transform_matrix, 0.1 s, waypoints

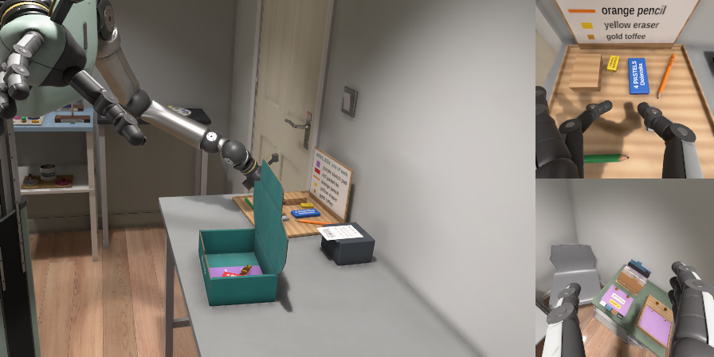R 411 -577 560, 61 -61 -50, -51 -79 34, 126, tips 0 -75 145, 23 74 147, 0 74 147, -23 74 147. L 600 469 66, 65 30 -70, 38 -92 -4, 36, tips 0 28 145, 23 -103 129, 0 -26 146, -23 -102 129. Base. Camera 635 -1045 695, -5 94 -35, 99 8 8
right matrix: 0.603 -0.513 0.611 0.411 -0.047 -0.788 -0.614 -0.577 0.797 0.342 -0.499 0.560; gripper: 0.126; thumb: 0.000 -0.075 0.145; index: 0.023 0.074 0.147; middle: 0.000 0.074 0.147; ring: -0.023 0.074 0.147
left matrix: 0.655 0.383 0.651 0.600 0.242 -0.923 0.300 0.469 0.716 -0.039 -0.697 0.066; gripper: 0.036; thumb: 0.000 0.028 0.145; index: 0.023 -0.103 0.129; middle: 0.000 -0.026 0.146; ring: -0.023 -0.102 0.129
base: 0.000 0.000 0.000

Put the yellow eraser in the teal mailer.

right matrix: 0.602 -0.513 0.612 0.412 -0.047 -0.788 -0.614 -0.578 0.797 0.342 -0.498 0.560
left matrix: 0.617 0.376 0.692 0.639 0.241 -0.927 0.288 0.465 0.749 -0.011 -0.662 0.068; ring: -0.023 -0.102 0.130
